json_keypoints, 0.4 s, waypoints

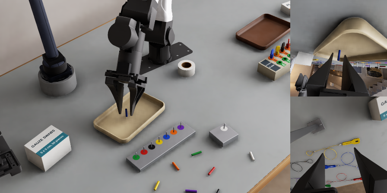R 308 -297 123, -1 -1 -100, 1 100 -1, 75. L 222 86 24, 46 -51 -73, 74 67 0, 27. Camera 1018 -347 846, -65 40 -65, 55 84 -3
{"right": {"points": [308.9, -296.4, 243.2, 307.8, -344.9, 123.6, 308.8, -249.9, 122.8]}, "left": {"points": [166.8, 147.1, 111.8, 239.2, 101.7, 24.3, 204.2, 70.2, 24.4]}}

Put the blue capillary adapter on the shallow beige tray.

{"left": {"points": [164.3, 150.7, 115.6, 237.1, 105.7, 28.0, 201.3, 73.5, 28.1]}}
